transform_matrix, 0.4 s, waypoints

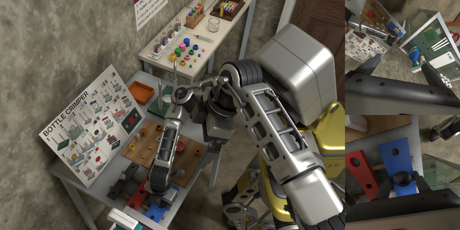R 418 26 805, 0 0 -100, -85 53 0, 57. L 316 119 1349, 29 -1 -96, 0 100 -1, 110. Base. Camera 386 533 1953, -1 -63 -78, -100 3 0
right matrix: -0.530 -0.848 0.002 0.418 -0.848 0.530 0.001 0.026 -0.002 -0.002 -1.000 0.805; gripper: 0.057
left matrix: -0.956 -0.004 0.292 0.316 -0.006 1.000 -0.005 0.119 -0.292 -0.007 -0.956 1.349; gripper: 0.110
base: 0.000 0.000 0.000

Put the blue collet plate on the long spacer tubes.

right matrix: -0.531 -0.848 0.003 0.418 -0.848 0.531 0.001 0.023 -0.002 -0.002 -1.000 0.827; gripper: 0.046
left matrix: -0.956 -0.004 0.292 0.316 -0.006 1.000 -0.005 0.120 -0.292 -0.007 -0.956 1.349
